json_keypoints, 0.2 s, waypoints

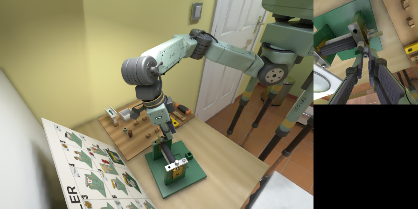R 758 139 137, -31 8 -95, -22 -97 0, 10. Base. Camera 895 455 532, -22 -75 -62, -96 29 -1
{"arm": {"points": [795.9, 130.4, 250.8, 761.4, 154.0, 137.3, 754.8, 124.8, 137.2]}, "base": [0.0, 0.0, 0.000]}

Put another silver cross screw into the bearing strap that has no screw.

{"arm": {"points": [796.0, 130.2, 250.8, 762.1, 157.1, 137.4, 754.1, 121.8, 137.2]}, "base": [0.0, -0.1, 0.000]}
